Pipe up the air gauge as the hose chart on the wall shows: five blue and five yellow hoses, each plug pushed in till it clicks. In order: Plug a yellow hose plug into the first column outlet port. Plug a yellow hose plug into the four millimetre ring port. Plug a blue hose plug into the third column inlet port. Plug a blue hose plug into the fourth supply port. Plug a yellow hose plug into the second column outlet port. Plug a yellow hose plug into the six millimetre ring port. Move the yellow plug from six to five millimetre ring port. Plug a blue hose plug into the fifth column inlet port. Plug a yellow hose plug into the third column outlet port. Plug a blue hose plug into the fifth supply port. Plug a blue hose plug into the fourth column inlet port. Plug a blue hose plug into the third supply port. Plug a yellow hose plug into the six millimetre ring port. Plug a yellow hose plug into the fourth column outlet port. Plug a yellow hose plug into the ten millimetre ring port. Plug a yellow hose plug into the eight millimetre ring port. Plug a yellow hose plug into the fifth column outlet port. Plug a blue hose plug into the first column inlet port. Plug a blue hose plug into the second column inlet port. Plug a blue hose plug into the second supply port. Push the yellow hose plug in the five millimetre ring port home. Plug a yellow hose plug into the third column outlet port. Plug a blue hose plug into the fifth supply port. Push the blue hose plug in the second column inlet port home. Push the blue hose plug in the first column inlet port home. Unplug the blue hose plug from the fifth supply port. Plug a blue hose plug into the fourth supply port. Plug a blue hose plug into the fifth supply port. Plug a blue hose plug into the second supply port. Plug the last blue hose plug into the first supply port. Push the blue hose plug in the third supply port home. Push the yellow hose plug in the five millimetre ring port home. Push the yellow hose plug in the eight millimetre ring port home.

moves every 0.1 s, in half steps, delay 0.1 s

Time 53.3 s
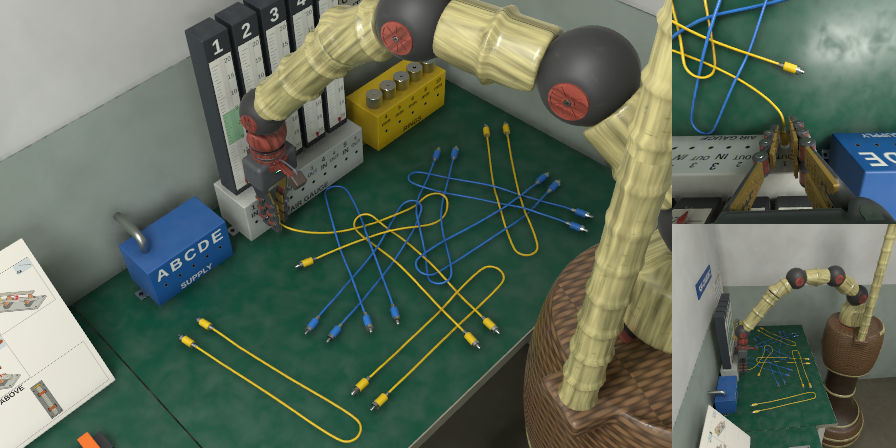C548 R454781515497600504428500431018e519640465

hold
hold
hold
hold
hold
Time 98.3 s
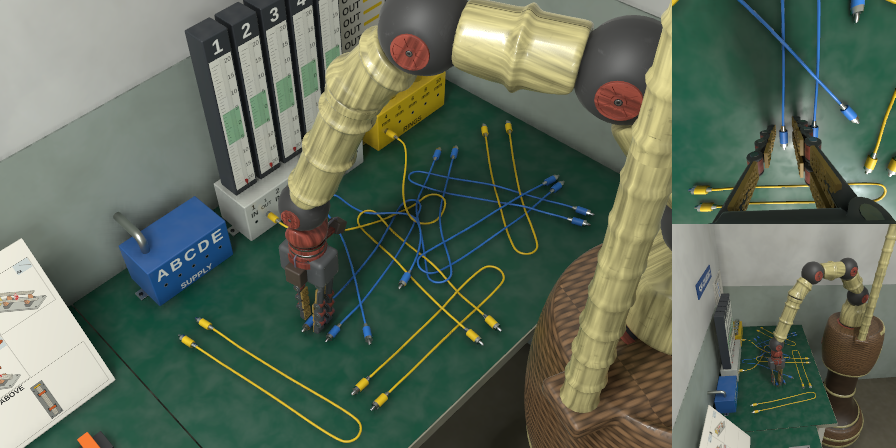C548 R471790462498600496581499442026e519629443

hold
hold
hold
hold
hold
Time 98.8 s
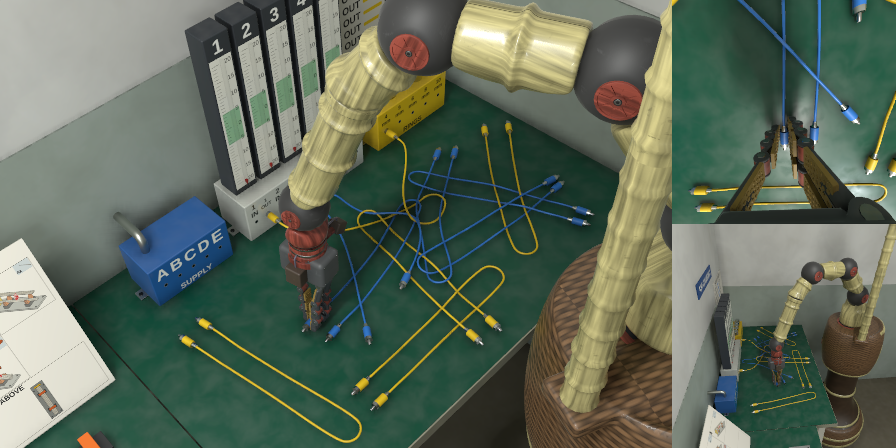C548 R471791462497600496581500442012e519629443

hold
hold
hold
hold
hold
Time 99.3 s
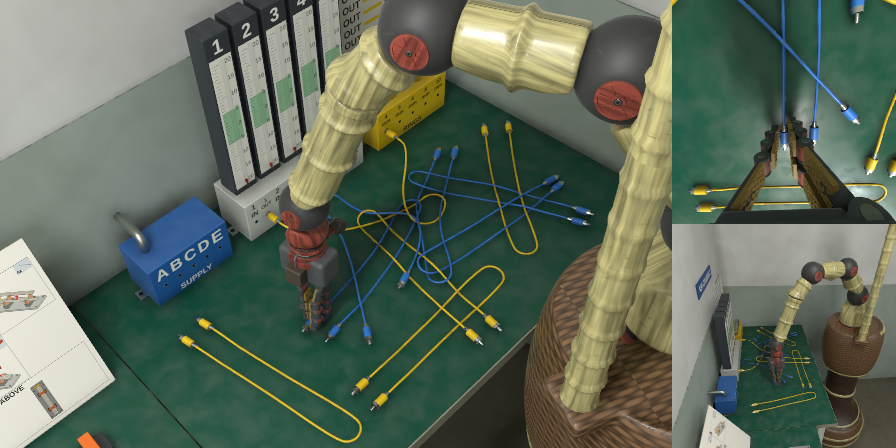C548 R471791462497600496581500442012e519629443

hold
R503472504
R503446510500502500500
R505426520500512502500
R506424527500522500500
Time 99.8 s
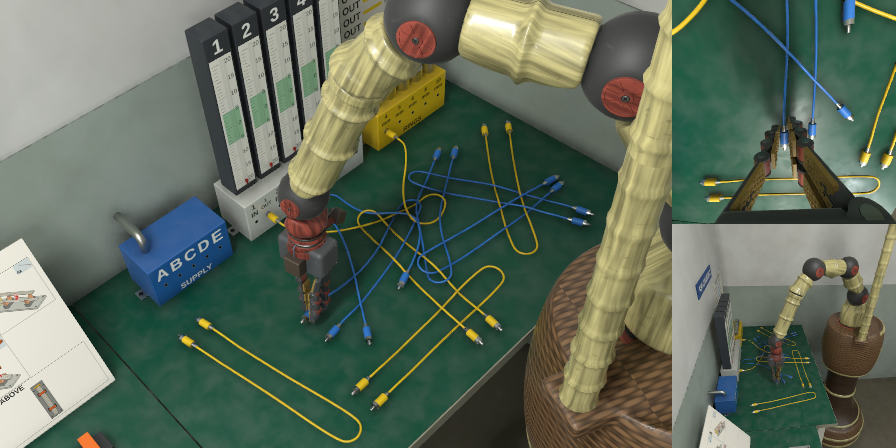C548 R471784463497600496580500440012e521625443

R506428542500536500500
R506438556500548498500
R507456568498556498500
R506470574500560500500
R510486573500560500500
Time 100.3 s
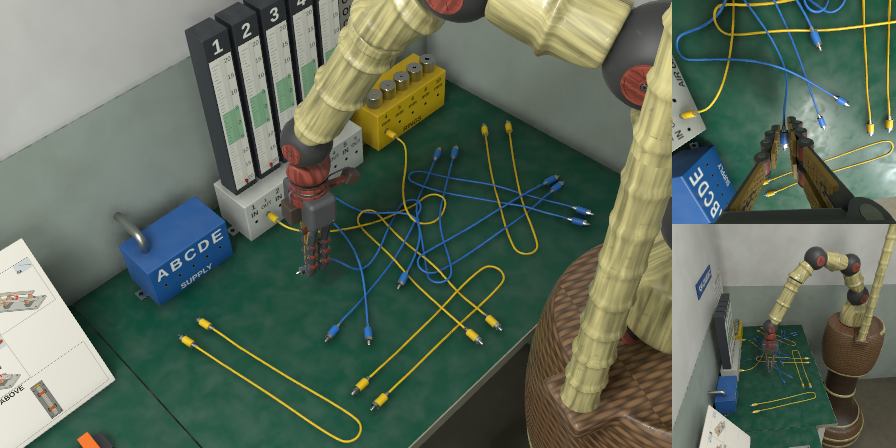C548 R473768478495600497549499413012e529614447

R510492571502560500500
R508494572502562500500
R508496572502562502500
R510498573500562502500
R510496573500562500500
